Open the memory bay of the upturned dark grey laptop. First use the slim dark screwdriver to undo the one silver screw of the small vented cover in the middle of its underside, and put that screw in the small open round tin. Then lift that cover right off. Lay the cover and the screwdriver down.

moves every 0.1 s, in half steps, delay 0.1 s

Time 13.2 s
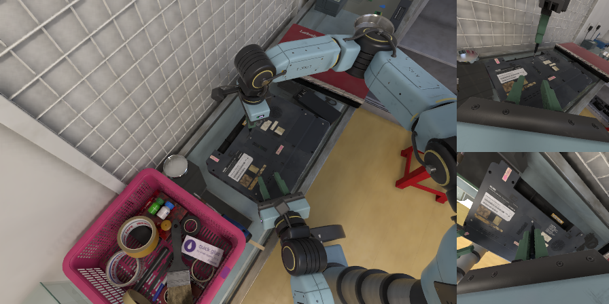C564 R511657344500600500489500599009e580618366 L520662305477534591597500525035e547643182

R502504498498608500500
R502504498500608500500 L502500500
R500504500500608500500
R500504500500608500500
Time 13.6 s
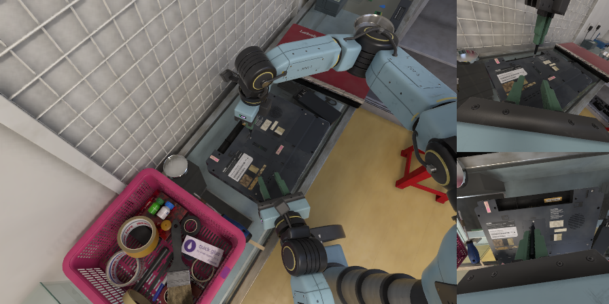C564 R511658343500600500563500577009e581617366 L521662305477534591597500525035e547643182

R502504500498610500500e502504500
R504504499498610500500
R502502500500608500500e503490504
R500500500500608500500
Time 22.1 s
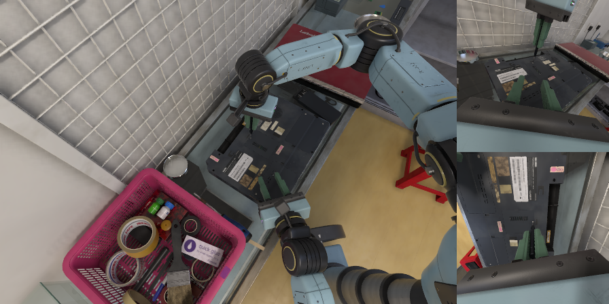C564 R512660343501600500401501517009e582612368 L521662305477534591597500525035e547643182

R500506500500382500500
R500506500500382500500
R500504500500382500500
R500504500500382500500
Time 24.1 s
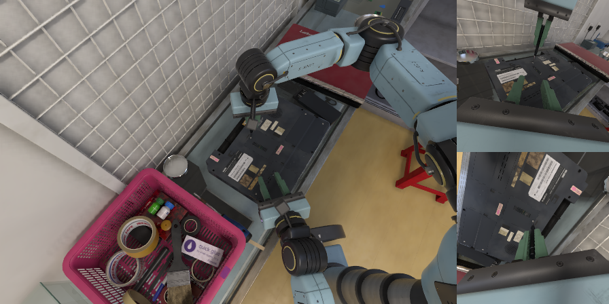C564 R512659343500600500400500509009e582612368 L521662305477534591597500525035e547643182

R498500500500616500500
R498500500500618500500
R500500500498620502500
R500500500498618502500e502502500
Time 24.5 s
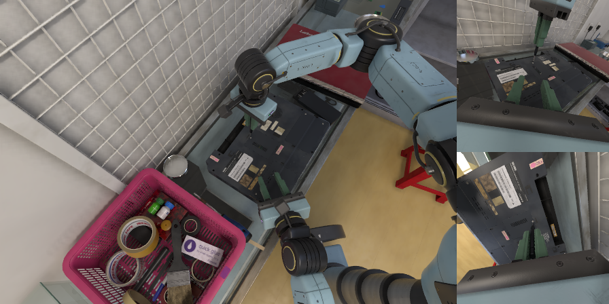C564 R511659343500600500442500582009e582613367 L520662305477534591597500525035e547643182

R500500500500618500500
R500500500500616498500
R500498500500618500500
R500500502500618500500
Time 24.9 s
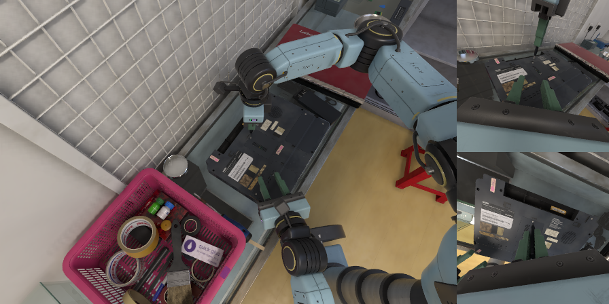C564 R511659343500600500525500597009e581613367 L520662305477534591597500525035e547643182

R502500500500618500500
R502500500498618500500
R500500500498618500500
R500500500500618500500e500500500
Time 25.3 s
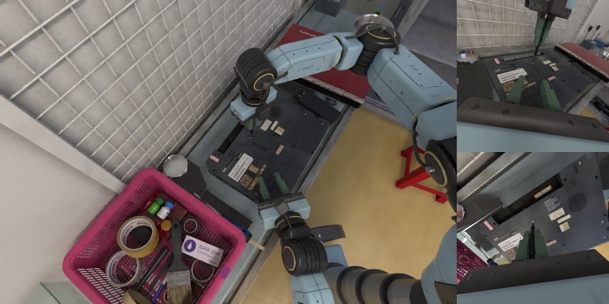C564 R512659343500600499590500544009e582616367 L521662305477534591597500525035e547643182

R500500500500618500500
R500502500500618500500
R500504500500602500500
R500506500500522500500
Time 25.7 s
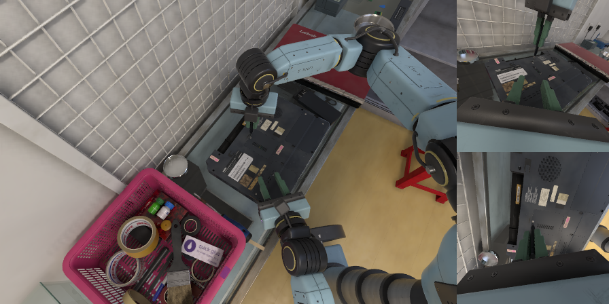C564 R512659344500600500593500463009e582617367 L521662305477534591597500525035e547643182

R500508500500434500500
R500506500500392500500
R500506500500384500500
R500506500502380500500
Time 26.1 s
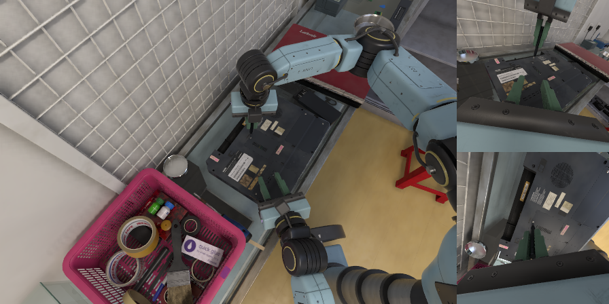C564 R512660343500600500597500525009e582616367 L521662305477534591597500525035e547643182

R500504500502380500500e503488504
R500504500500382500500
R500504500500382498500
R500504500502380500500
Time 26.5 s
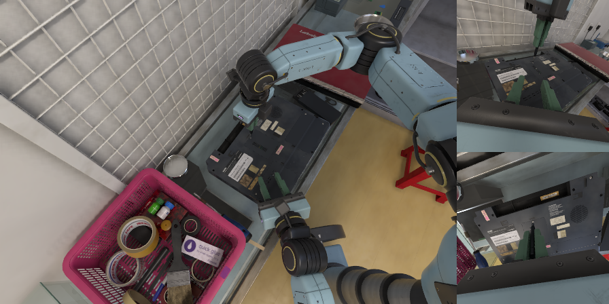C564 R512660343500600500544500590009e582614367 L521662305477534591597500525035e547643182

R500506500502380500500
R500506500500382500500
R498506500500382500500
R500504500500382500500
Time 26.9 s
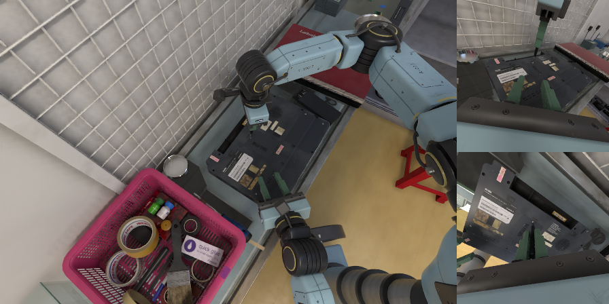C564 R512660343500600500459500591009e582613367 L521662305477534591597500525035e547643182

R500504500500382500500
R500504500500380500500e498492500
R500504500500380500500
R500506500500380500500
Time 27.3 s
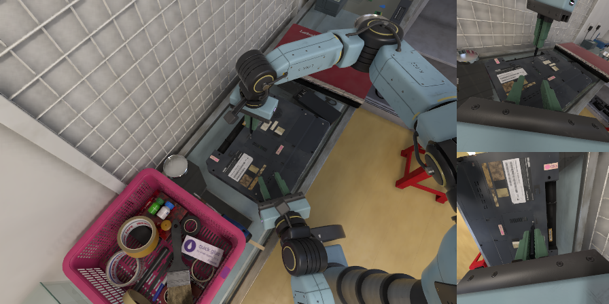C564 R512660343500600500404500528009e582612368 L521662305477534591597500525035e547643182

R500506500500382500500
R500506500500382500500
R500506500500382500500
R500504500500380500500
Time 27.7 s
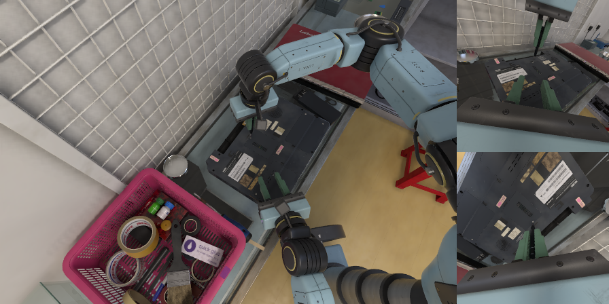C564 R512660343500600500416500445009e582612368 L521662305477534591597500525035e547643182

R500504500500380500500
R500498500500382500500e502492502
R500494500500390500500
R500494500500430500500
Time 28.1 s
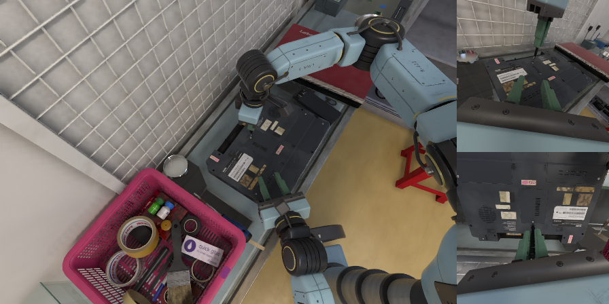C564 R512659343500600500486500401009e582611368 L520662305477534591597500525035e547643182

R500496500500474500500
hold
hold
R500500500500548500500
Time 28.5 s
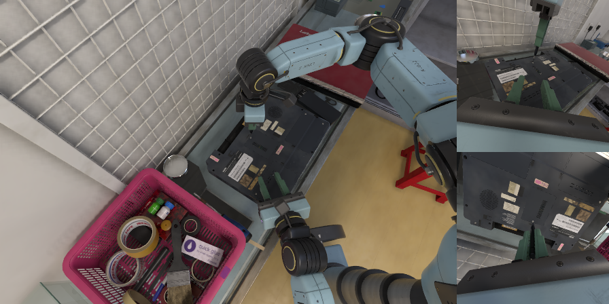C564 R512659343500600500498500400009e582611368 L521662305477534591597500525035e547643182

R500500500500596500500
R500500500500616500500
R500500498500616500500
R500500498498618500500
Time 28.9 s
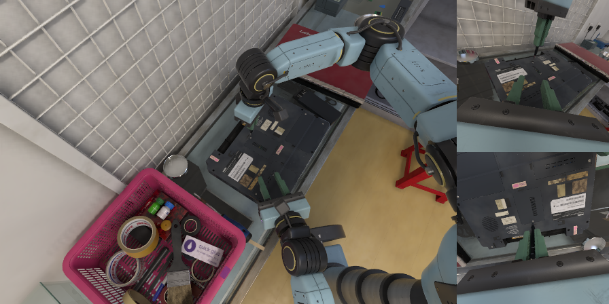C564 R512659343500600500429500430009e582612368 L521662305477534591597500525035e547643182

R500500500498618500500e500498500
R500500502500618500500
R498500500500618500500
R498500500500618500500
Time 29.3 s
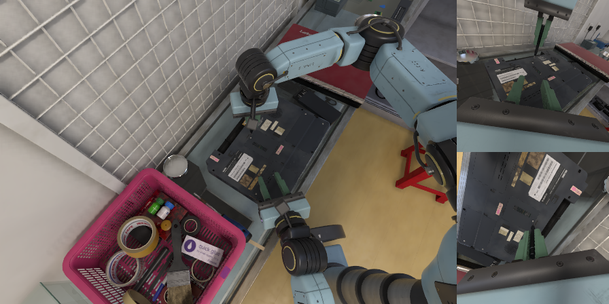C564 R512659343500600500400500509009e582612368 L521662305477534591597500525035e547643182

R500500500500618500500
R500500500500618502500
R500500500498618502500
R500500500498616500500e500500500
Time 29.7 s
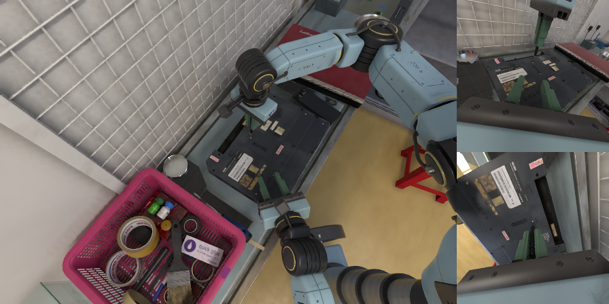C564 R511659343500600500442500582009e582613367 L521662305477534591597500525035e547643182

R500500500500618500500
R500500500500618500500
R500498500498618500500
R500500502498616500500
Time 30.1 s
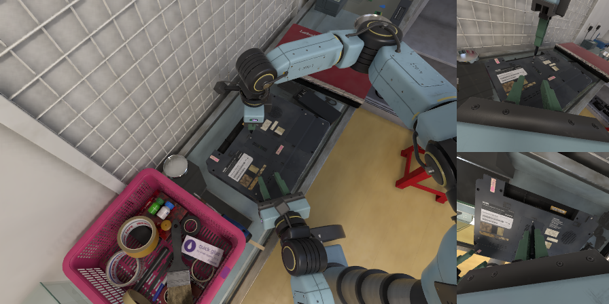C564 R511659343500600500525500597009e582614367 L521662305477534591597500525035e547643182

R500500502500618500500e500498500
R500500500500618500500
R500500498500618500500
R502502500498618500500
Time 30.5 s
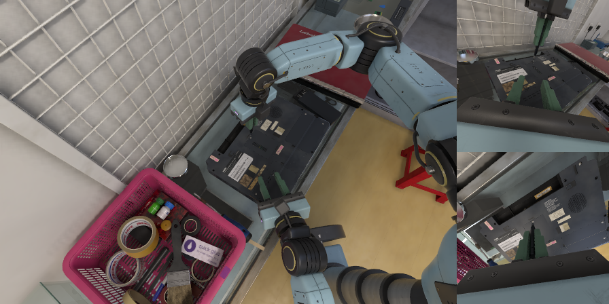C564 R511659343500600500590500543009e582614367 L521662305477534591597500525035e547643182

R502500500498616500500
R500502500500616500500
R500502500500602500500e498498500
R500506500500522500500
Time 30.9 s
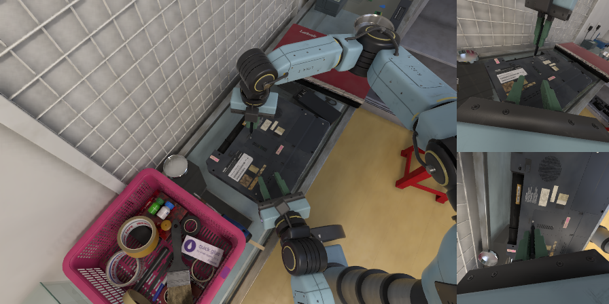C564 R512659343500600500593500464009e582616367 L521662305477534591597500525035e547643182

R500508500500436500500
R498506500500392500500
R498504500500384500500
R498504500502382500500
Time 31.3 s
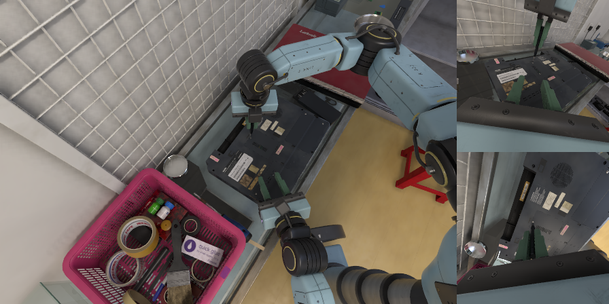C564 R512660343500600500597500525009e582615367 L521662305477534591597500525035e547643182

R500504500500380500500
R500506500500380500500
R500506500500382500500
R500506500500382500500
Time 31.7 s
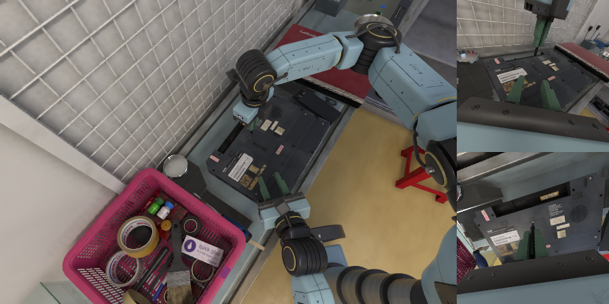C564 R512660343500600500543500590009e582614367 L521662305477534591597500525035e547643182

R500506500500382500500e500488502
R500504500500380500500
R500504500500380500500
R500504500500382500500
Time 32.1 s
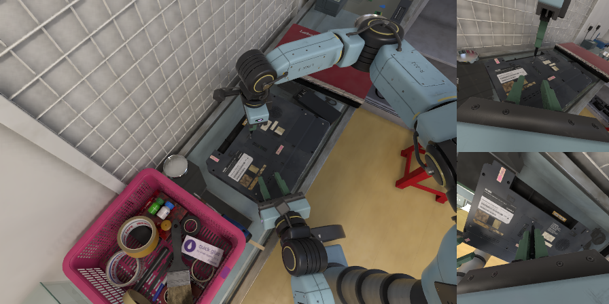C564 R512660343500600500459500591009e582612368 L521662305477534591597500525035e547643182

R500504500500382500500
R500504500500380500500
R500506500500380500500
R500506500500382500500
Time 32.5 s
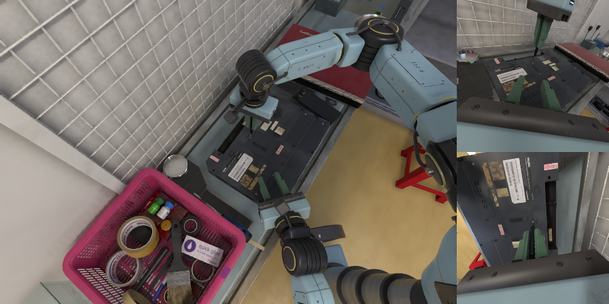C564 R512660343500600500404500528009e582612368 L521662305477534591597500525035e547643182

R500506500500382500500
R500504500500380500500
R500504500500380500500
R500504500500382500500e502494502
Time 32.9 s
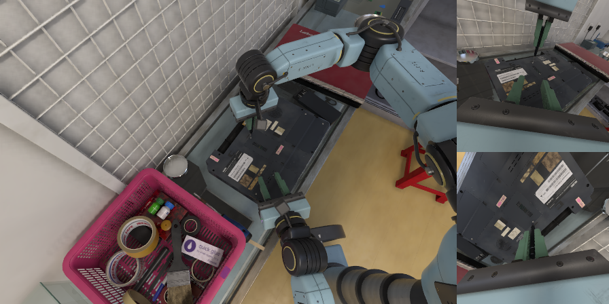C564 R512660343500600500417500445009e582612368 L521662305477534591597500525035e547643182

R500504500500382500500
R500500500500382500500
R500494500500388500500
R500492500500430500500
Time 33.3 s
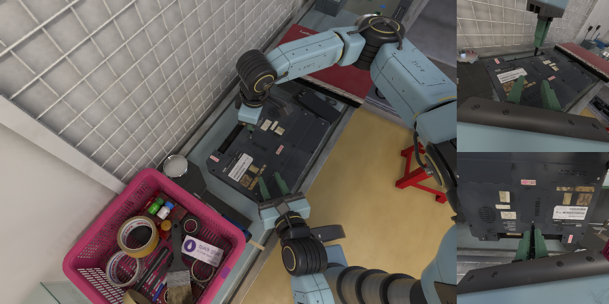C564 R512659343500600500486500401009e582611368 L520662305477534591597500525035e547643182

R502496500500474500500
hold
hold
R500500500500548500500
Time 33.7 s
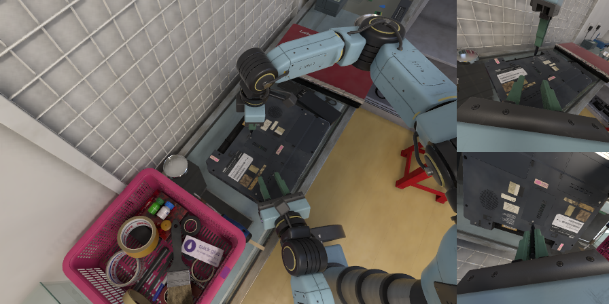C564 R512659343500600500498500400009e582612368 L521662305477534591597500525035e547643182

R500500500500596500500
R500500500500616500500
R500500500500616500500e498494500
R498500500500618500500
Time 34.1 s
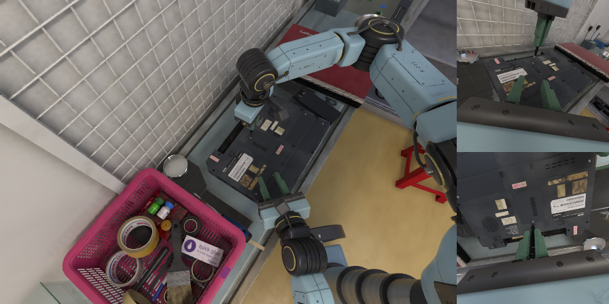C564 R512659343500600500429500430009e582612368 L521662305477534591597500525035e547643182

R498500498498618500500
R500500498498618500500
R500500500500618500500
R500500500500618500500
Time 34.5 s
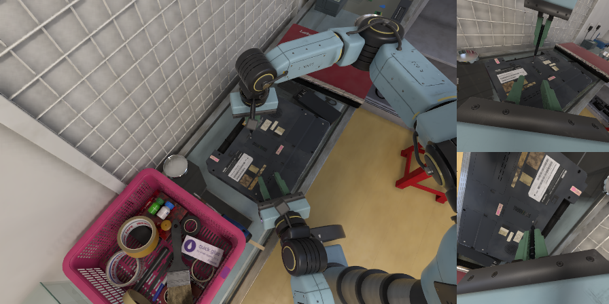C564 R512659343501600500400501509009e582612368 L521662305477534591597500525035e547643182

R500500500500618502500
R500500500500618502500e502502500
R498500502498618500500
R498498502498616500500
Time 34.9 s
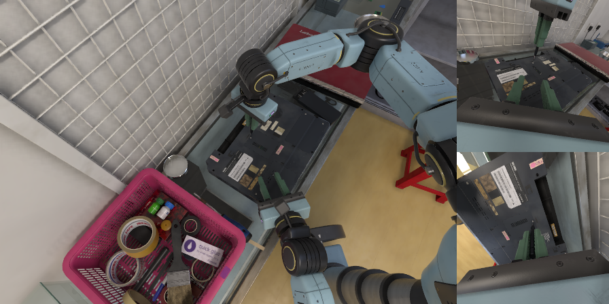C564 R511659343500600500443500582009e582612368 L521662305477534591597500525035e547643182

R500500500500616500500
R500500500500616500500e498496500
R500500500500618500500
R500500500500618500500
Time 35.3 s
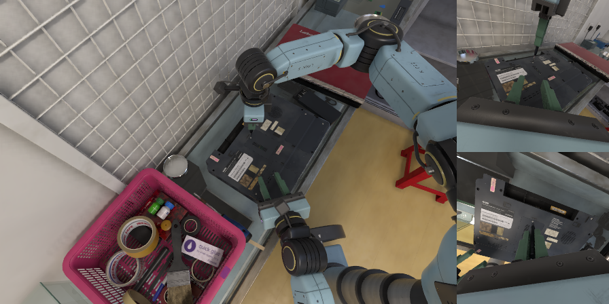C564 R512659343500600500525500597009e582613368 L521662305477534591597500525035e547643182

R500500500500618500500
R500500500498618500500
R502500500498618500500
R502500500500618500500
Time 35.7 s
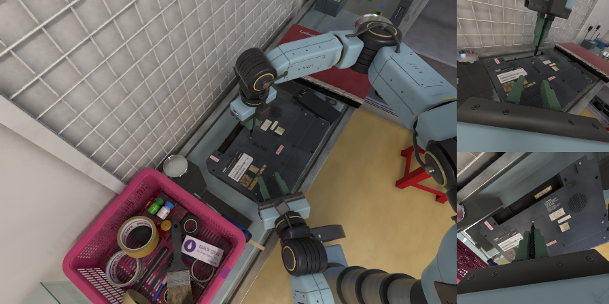C564 R512659343500600500590500544009e582615367 L521662305477534591597500525035e547643182

R500500500500618500500e500500500
R500500500500618500500
R500502500500602500500
R500508500500522500500
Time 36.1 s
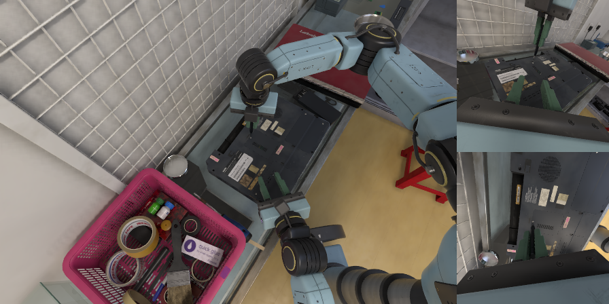C564 R512659343500600500593500463009e582615367 L521662305477534591597500525035e547643182

R500510500500434500500
R500506500500390500500
R500504500500382500500
R500506500500382500500
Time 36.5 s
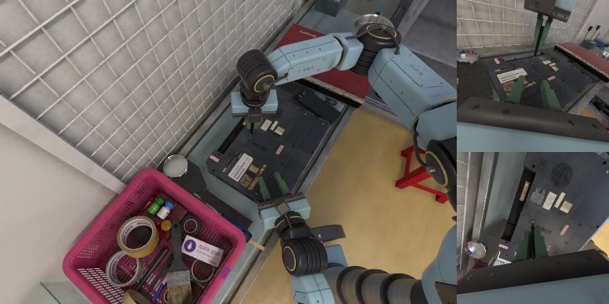C564 R512660343500600500597500526009e582615367 L521662305477534591597500525035e547643182

R500506500500382500500
R500506500500380500500e500488502
R498506500500380500500
R500506500500380500500
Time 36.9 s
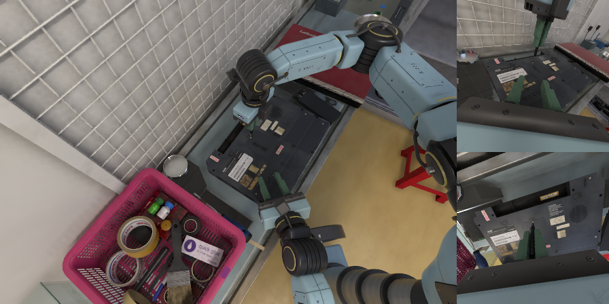C564 R512660343500600500543500590009e582613368 L521662305477534591597500525035e547643182

R500506500502382500500
R500506500502382500500
R500504500500380500500
R500504500500380500500
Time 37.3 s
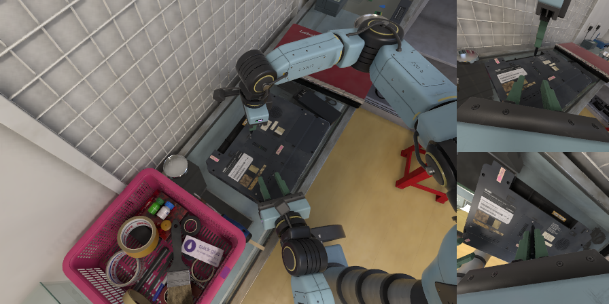C564 R512660343500600500459500591009e582613368 L521662305477534591597500525035e547643182

R500506500500380500500
R500506500500382500500
R500506500500382500500
R500506500500380500500
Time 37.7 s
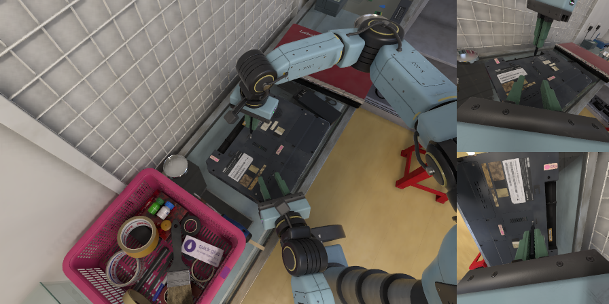C564 R512660343500600500404500529009e582612368 L521662305477534591597500525035e547643182

R500506500500380500500
R500506500502380500500e500490502
R500504500502380500500
R500504500500380500500
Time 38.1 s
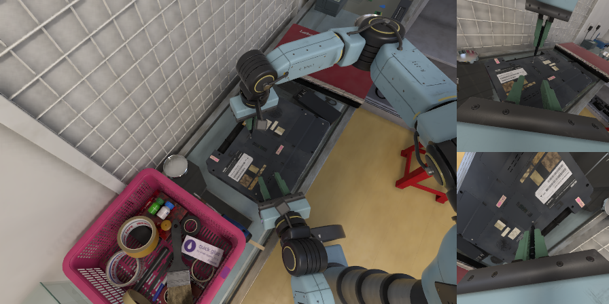C564 R512660343500600501416500445009e582611368 L521662305477534591597500525035e547643182

R500504502500382498500
R500500502500382500500
R502494500500388500500
R502494500502428500500
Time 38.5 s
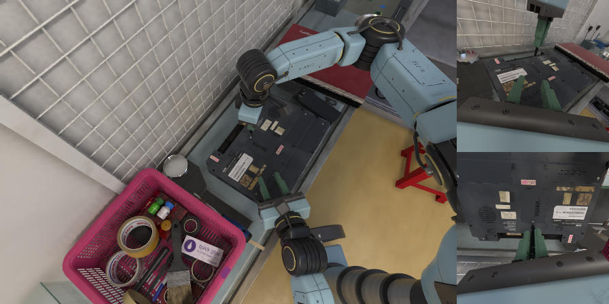C564 R512659343500600500486500401009e582612368 L520662305477534591597500525035e547643182

R500496500
R500498500500496500500
hold
hold
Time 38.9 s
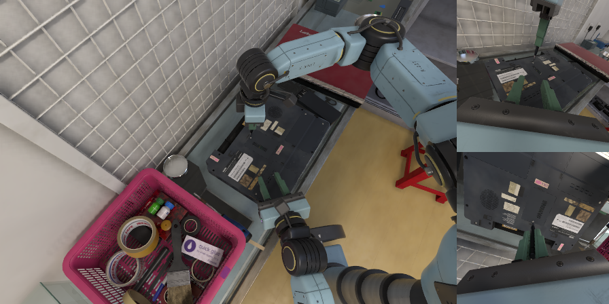C564 R512659343500600500498500400009e582612368 L520662305477534591597500525035e547643182

R500500500500548500500
R500500498500596500500
R498500498500616500500e498496500
R498500500498618500500
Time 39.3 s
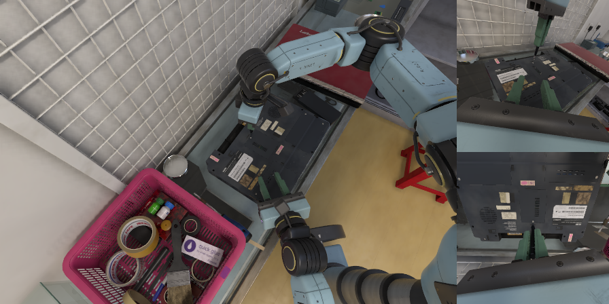C564 R512659343500600501445500416009e582611368 L521662305477534591597500525035e547643182

R500500500498618500500
R500500500498618500500e500498500
R500500500500616500500
R500500500500618500500
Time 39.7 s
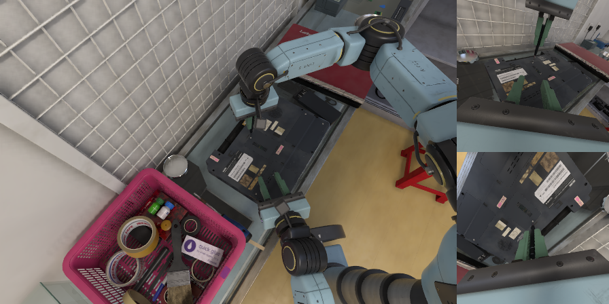C564 R512659343500600500401500487009e582611368 L521662305477534591597500525035e547643182

R498500500500618500500
R498500500498618500500
R500500500500618500500
R500500500500618500500e500502500
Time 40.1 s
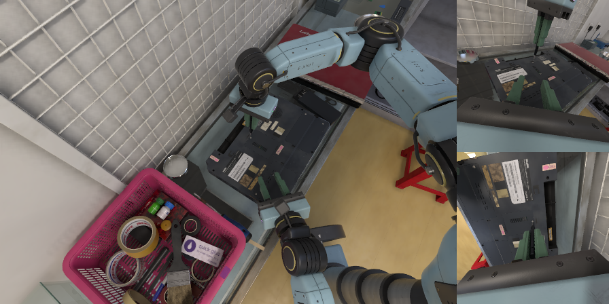C564 R511659343500600500426501568009e582612368 L521662305477534591597500525035e547643182

R500500500500618500500
R500500500500618500500
R500500502500618502500e502502500
R500500502500618502500
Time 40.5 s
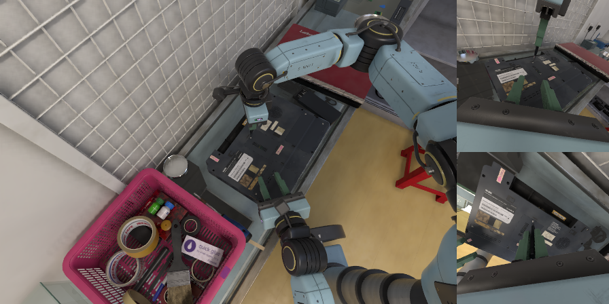C564 R511659343500600500504500600009e582613368 L521662305477534591597500525035e547643182

R500500500498618500500
R500500500498618500500
R500500500500618500500
R502500500500618500500e500500500
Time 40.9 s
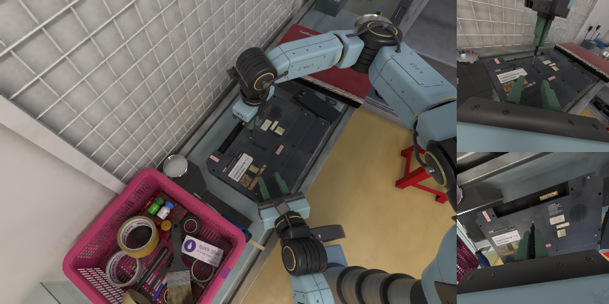C564 R511659344500600500579500562009e582614367 L521662305477534591597500525035e547643182

R502500500500618500500
R500500500498618500500
R500502500498616500500
R500504500500602500500
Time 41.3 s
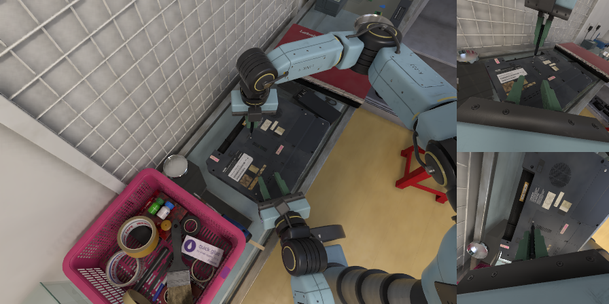C564 R512659344500600500598500480009e582615367 L521662305477534591597500525035e547643182

R500506500500522500500
R500506500500434500500
R500506500500392500500e500490502
R500506500502382500500
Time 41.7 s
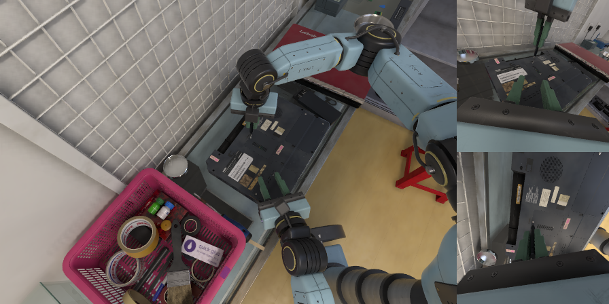C564 R512660343500600500600500504009e582614367 L521662305477534591597500525035e547643182

R500506500502382500500
R500506500500380498500
R498506500500380498500
R500506500500382500500
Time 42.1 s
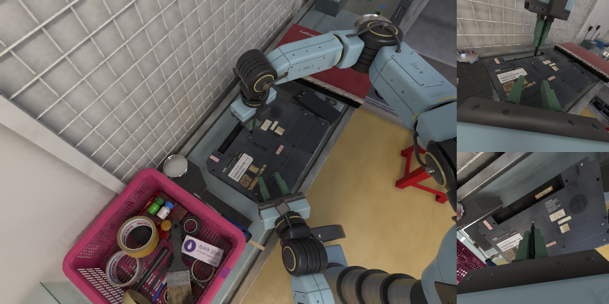C564 R511660343500600500561500579009e582613368 L521662305477534591597500525035e547643182

R500506500500382500500
R500506500500380500500
R500506500500380500500
R500506500500382500500e502492502
